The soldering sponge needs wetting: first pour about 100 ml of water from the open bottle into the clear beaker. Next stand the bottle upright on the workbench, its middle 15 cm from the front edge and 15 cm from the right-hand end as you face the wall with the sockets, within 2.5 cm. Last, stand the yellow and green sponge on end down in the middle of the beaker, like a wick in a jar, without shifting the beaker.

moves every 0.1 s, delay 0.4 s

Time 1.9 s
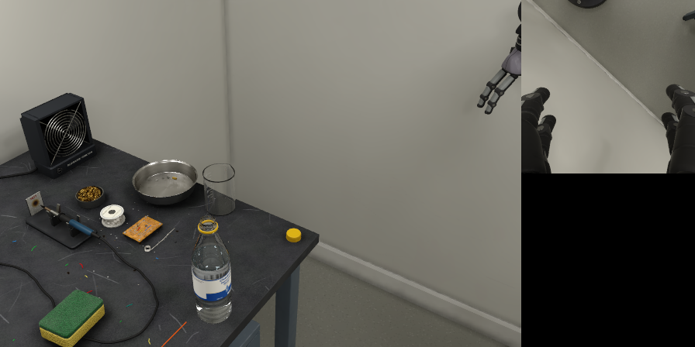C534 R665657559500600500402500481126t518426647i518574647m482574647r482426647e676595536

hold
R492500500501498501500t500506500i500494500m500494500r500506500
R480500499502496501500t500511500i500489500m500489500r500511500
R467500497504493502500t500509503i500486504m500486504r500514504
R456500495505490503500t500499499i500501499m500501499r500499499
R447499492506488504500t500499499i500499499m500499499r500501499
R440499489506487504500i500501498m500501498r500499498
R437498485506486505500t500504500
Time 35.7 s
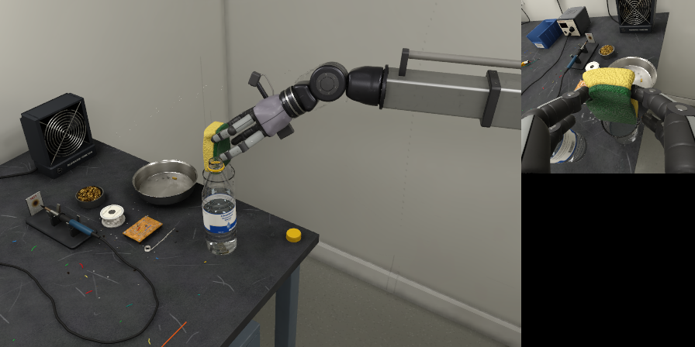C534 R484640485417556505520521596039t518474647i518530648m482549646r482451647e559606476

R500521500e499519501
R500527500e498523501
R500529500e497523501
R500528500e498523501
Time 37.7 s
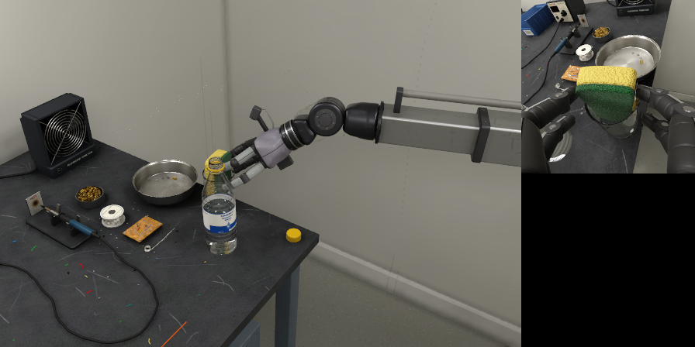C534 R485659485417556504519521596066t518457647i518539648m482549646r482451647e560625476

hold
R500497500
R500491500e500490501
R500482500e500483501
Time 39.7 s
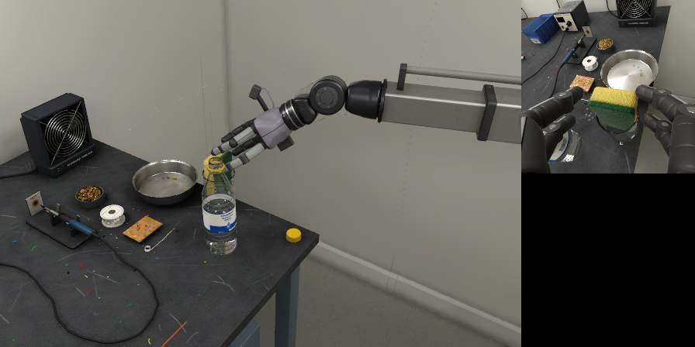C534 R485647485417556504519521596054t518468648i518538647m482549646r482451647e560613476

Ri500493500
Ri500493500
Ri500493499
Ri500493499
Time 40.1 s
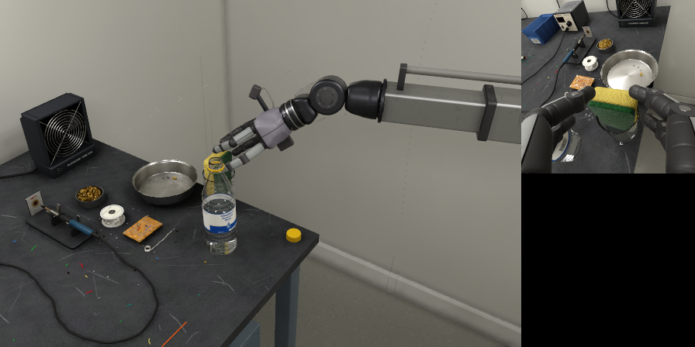C534 R485647485417556504519521596034t518480647i518530648m482549646r482451647e560613476

R499500500i500493499
R497501499505502499500
R495503498510504497500
R494505497512505495500
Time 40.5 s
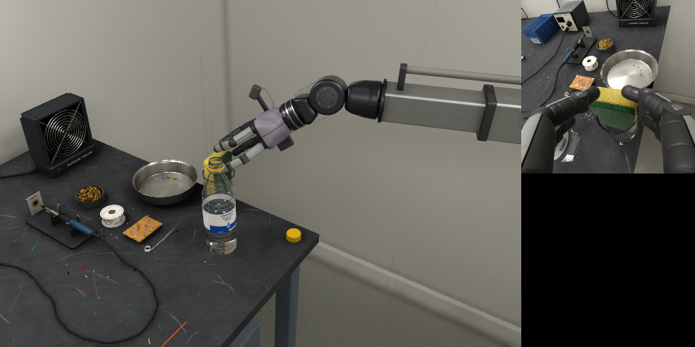C534 R485647485417556504519521596021t518484647i518521647m482549646r482451647e560613476

R495506499511504494500
R497507499508503494500
R499509500504502493500
R499511500500501492500
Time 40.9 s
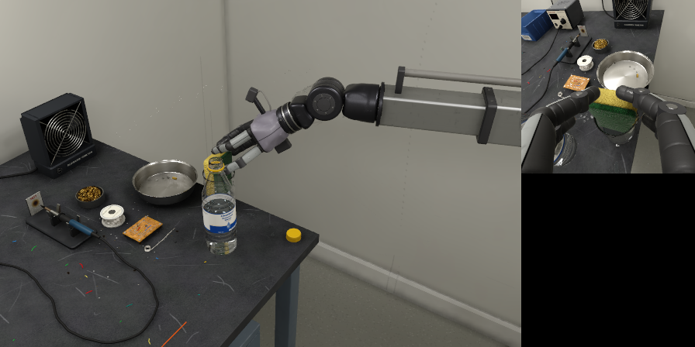C534 R483649485420558515524509597016t518484647i518516646m482549646r482451647e557613471

R499512499498500492500
R500513499498500492500
R501514500498500492500
R501514500497500492500
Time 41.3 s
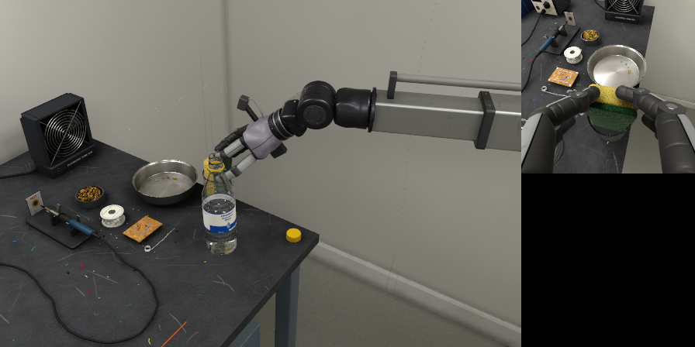C534 R482652485426564521528500596016t519484646i518516646m482549646r482451647e552613467

R501513500497500492500
R500511500498500492500
R500510500498500493500
R500508500498500494500
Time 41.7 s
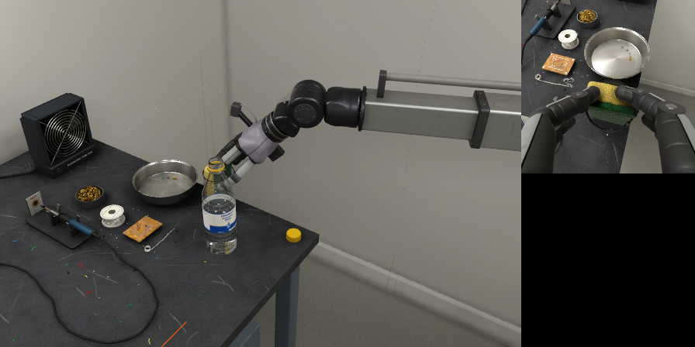C534 R483658485434573519528500596015t519484646i518516646m482549646r482451647e548613468

R500506500498500495500
R500504500499500496500
R500503500
hold
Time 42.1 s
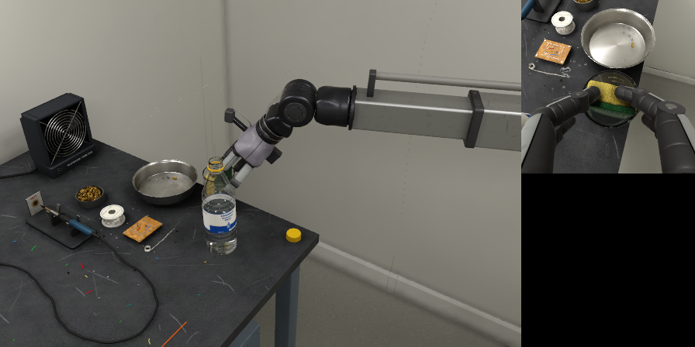C534 R483661485441579517528500596015t519484646i518515646m482549646r482451647e544613469

R500501500
R500496500501500503500
R500490500502500508500
R500486500502500510500
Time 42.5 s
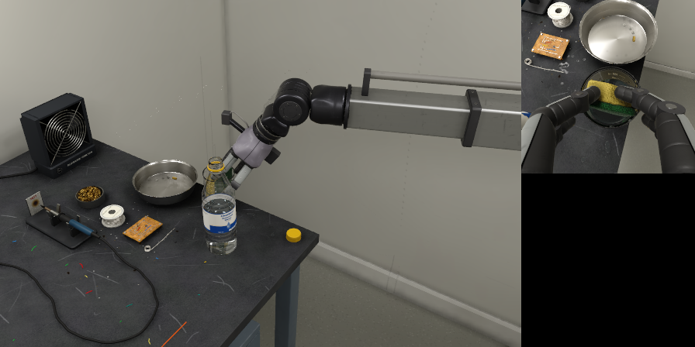C534 R483663485444581516528500596015t519484646i518515646m482549646r482451647e542613470

R501485500502500510500
R506488498502500508500
R513491496502500506500
R523495493501500504500
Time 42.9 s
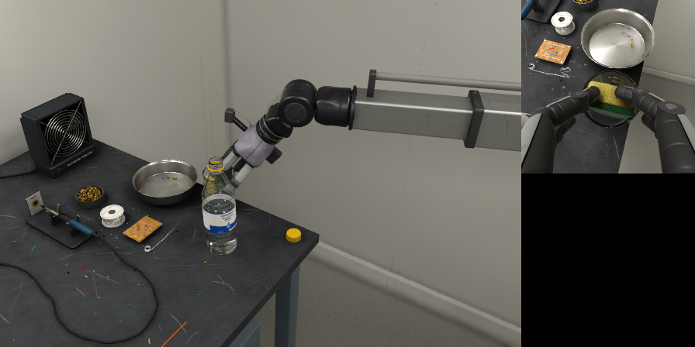C534 R483659485437575518528500596015t519484646i518516646m482549646r482451647e546613469

R533497491
R541499488
R544500488
R540501489
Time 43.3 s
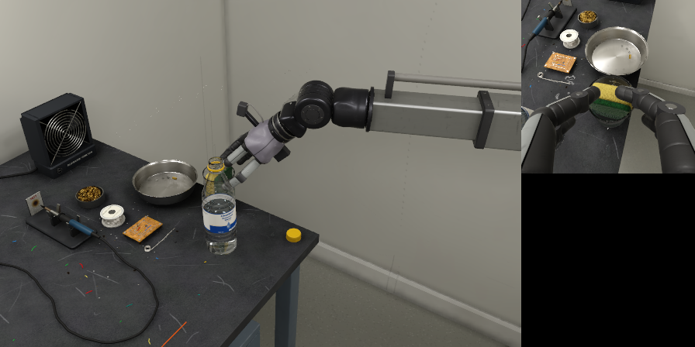C534 R488655483430569520528500596016t519484646i518516646m482549646r482451647e555613466

R535502490
R525502493
R515501496500500499500
R506500499
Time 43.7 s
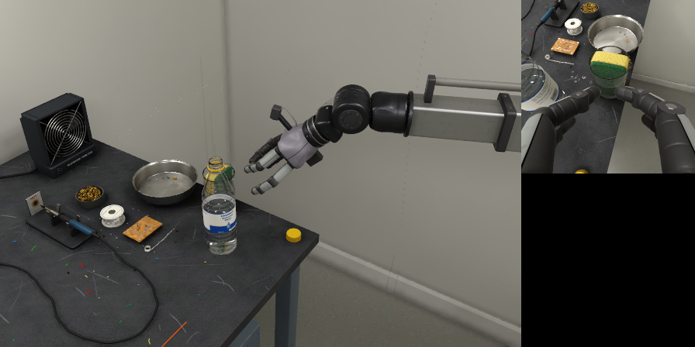C534 R503655479430569520528501596016t519484646i518516646m482549646r482451647e569613463

hold
hold
hold
Rt500490500i500506500m500506500r500494500
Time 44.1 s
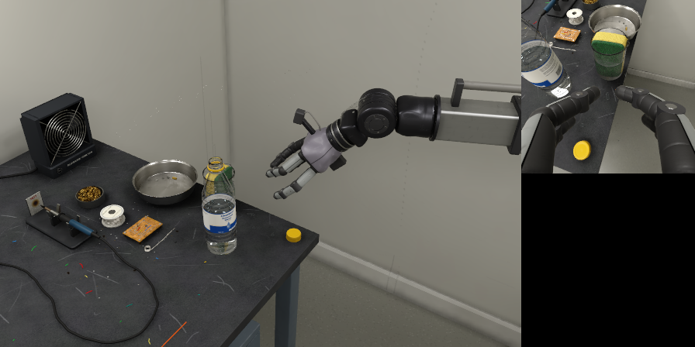C534 R512655476430569520528500596016t519484646i518516646m482549646r482451647e580613459

Rt500486503i500509502m500502501r500498501
Rt500486502i500509502m500502501r500498501
Rt500485502i500509502m500501501r500498501
Rt500485501i500510502m500502501
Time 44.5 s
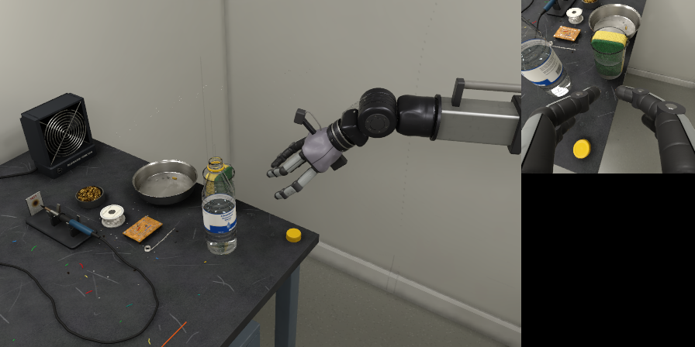C534 R513655476430569520528500596016t519484646i518516646m482549646r482451647e580613459

Rt500485500i500510501m500503500r500497500
Rt500486499i500510501m500503500r500497500
Rt500490499i500510500m500503500
Rt500493500i500510500r500497500
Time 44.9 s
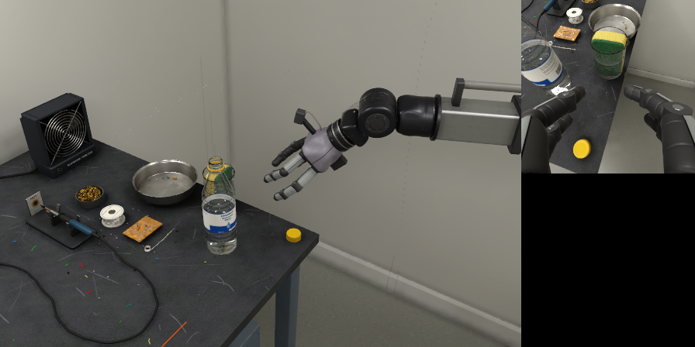C534 R513655476431569520528500596046t519465649i518527648m482553647r482447648e580613459

Rt500496501i500510500m500502501
Rt500496501i500510500m500502501r500498501
Rt500496500i500510499m500502500r500498500
Rt500495500i500510499m500504500r500498500
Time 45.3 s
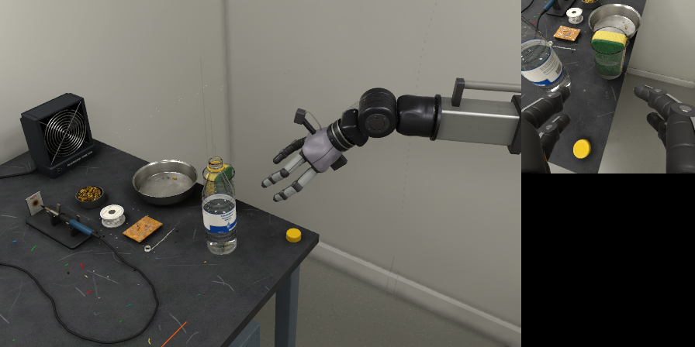C534 R513655476431569520528500596075t519448649i518539650m482556648r482444648e580613459

Rt500495500i500510499r500497500
Rt500495500m500503500
Rt500495499i500506499m500503500r500497500
Rt500495499i500505499m500503500r500497500
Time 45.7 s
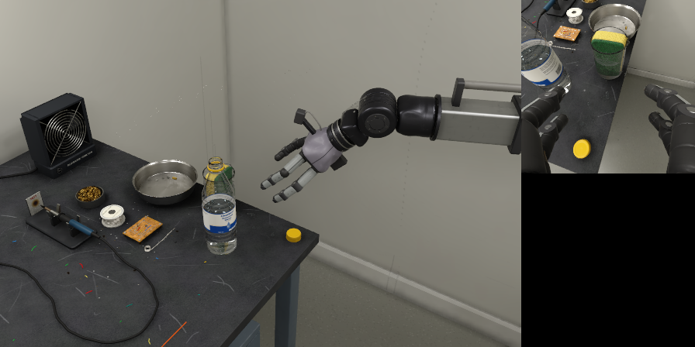C534 R513655476431569520528500596092t519443649i518551649m482558648r482441648e580613459

Rt500495499m500503500
Ri500503500m500503500r500497500
Rt500497500i500502500m500503500r500497500
Rt500497499i500502500m500504499r500497500
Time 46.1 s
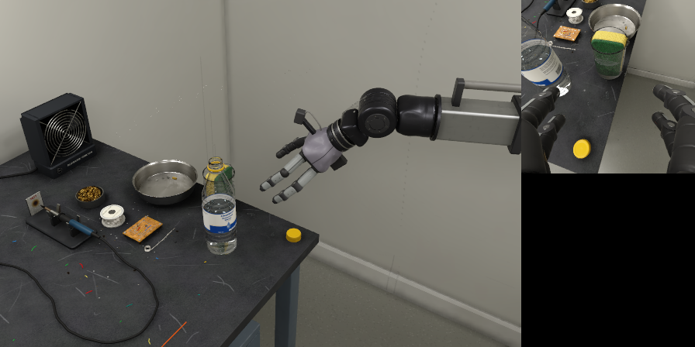C534 R513655476431569520528500596110t519435649i518561648m482564648r482437648e580613459

Rt500496499i500502500m500504499r500497500
Rt500496499i500502500m500504499r500497499
Ri500503500r500496499
Rt500498499m500503499
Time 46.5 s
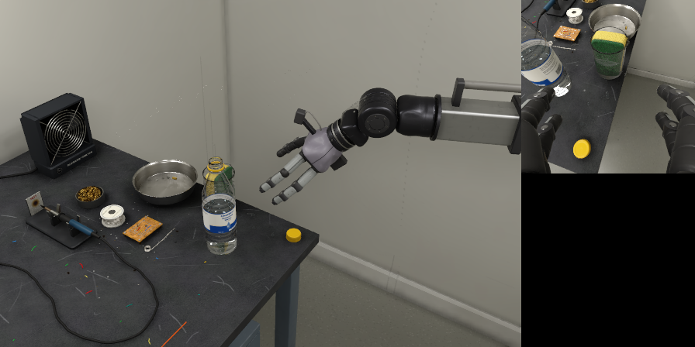C534 R513655476431569520528500596117t519431648i518564648m482567648r482434648e580613459

Ri500503500
Ri500503500m500502500r500498500
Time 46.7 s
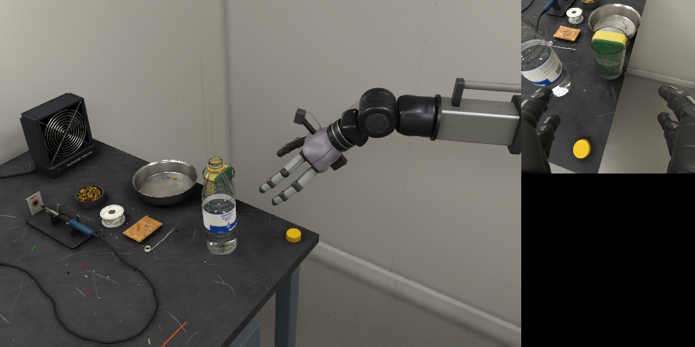C534 R513655476431569520528500596122t519428647i518566648m482570647r482431648e580613459

Ri500504499r500498500
Ri500504499m500501500r500498500
done
